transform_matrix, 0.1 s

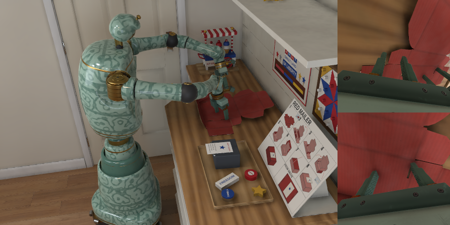R 593 -57 16, 18 8 -98, 42 -91 0, 80. L 667 186 50, 17 -37 -91, 1 -93 38, 35. Base. Camera 266 -1676 1072, 2 85 -53, 99 -7 -8
right matrix: 0.892 0.417 0.176 0.593 0.409 -0.909 0.083 -0.057 0.195 -0.002 -0.981 0.016; gripper: 0.080
left matrix: 0.985 0.009 0.175 0.667 0.074 -0.926 -0.371 0.186 0.158 0.378 -0.912 0.050; gripper: 0.035
base: 0.000 0.000 0.000

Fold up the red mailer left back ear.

right matrix: 0.895 0.416 0.161 0.592 0.406 -0.909 0.095 -0.057 0.186 -0.020 -0.982 0.004
left matrix: 0.984 0.004 0.176 0.668 0.070 -0.927 -0.369 0.186 0.162 0.375 -0.913 0.049
